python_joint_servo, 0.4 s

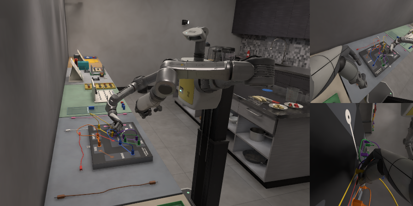R joints 35 55 -53 99 124 -47 -139, 568 -141 51, 52 60 -61, -72 69 7, 0, tips 18 39 121, 19 62 123, 7 48 71, -11 46 63. L joints 91 107 -86 117 139 -60 17, 464 369 395, -44 -53 -73, -90 32 30, 18, tips 16 -27 122, 18 -75 123, 7 -47 80, -11 -44 71. Torso joints 846. Base. Camera 749 1284 759, -30 -90 -32, -95 30 4
right.servo_j([0.618, 0.957, -0.918, 1.731, 2.162, -0.818, -2.427])
right.gripper.move(0.000)
right.move_thumb(0.018, 0.039, 0.121)
right.move_index(0.019, 0.062, 0.123)
right.move_middle(0.007, 0.048, 0.071)
right.move_ring(-0.011, 0.046, 0.063)
left.servo_j([1.597, 1.872, -1.506, 2.044, 2.433, -1.052, 0.299])
left.gripper.move(0.018)
left.move_thumb(0.016, -0.027, 0.122)
left.move_index(0.018, -0.075, 0.123)
left.move_middle(0.007, -0.047, 0.080)
left.move_ring(-0.011, -0.044, 0.071)
torso.move(0.846)
base.move(0.000, 0.000, 0.000)

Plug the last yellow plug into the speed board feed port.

right.servo_j([0.612, 0.967, -0.914, 1.742, 2.164, -0.816, -2.427])
right.gripper.move(0.017)
right.move_thumb(0.016, 0.027, 0.122)
right.move_index(0.017, 0.076, 0.124)
right.move_middle(0.007, 0.047, 0.079)
right.move_ring(-0.011, 0.043, 0.071)
left.servo_j([1.539, 1.816, -1.525, 2.009, 2.462, -1.032, 0.130])
left.move_thumb(0.016, -0.026, 0.122)
left.move_index(0.018, -0.074, 0.123)
base.move(0.000, 0.000, 0.001)
